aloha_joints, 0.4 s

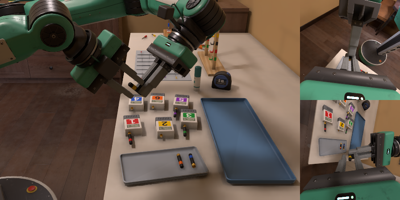R joints 91 -14 -71 57 -89 62 -105, 613 344 236, 7 71 -70, 8 70 71, 26. L joints 114 60 -112 77 147 -86 97, 617 369 223, -9 -72 -69, -99 12 0, 9. Torso joints 512. Camera 1109 34 506, -72 52 -46, 58 81 0
[1.993, 1.055, -1.951, 1.343, 2.571, -1.502, 1.691, 0.08, 1.584, -0.248, -1.234, 0.997, -1.552, 1.084, -1.827, 0.23, 0.512]

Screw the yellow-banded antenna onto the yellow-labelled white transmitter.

[1.992, 1.056, -1.951, 1.343, 2.571, -1.502, 1.691, 0.00, 1.584, -0.247, -1.234, 0.998, -1.551, 1.086, -1.827, 0.00, 0.512]
